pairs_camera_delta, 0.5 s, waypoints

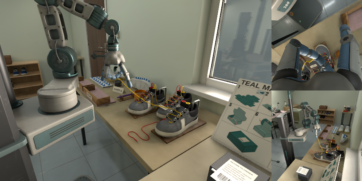R -107 -47 811, 1 94 35, 62 -28 73, 0, tips 0 -7 128, 99 0 155, 0 8 128, -99 0 155. Base. Camera 456, 0 -94 -35

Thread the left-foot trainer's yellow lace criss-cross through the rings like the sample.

position x=-31 y=-15 z=+3 rotation rx=-0.1 ry=-0.3 rz=+1.0 thumb thumb_x=+0 thumb_y=+5 thumb_z=-4 index index_x=-2 index_y=+0 index_z=+1 middle middle_x=+0 middle_y=-8 middle_z=-7 ring ring_x=+3 ring_y=+0 ring_z=+2 | base forward=+0 left=+0 turn_left=+0.0
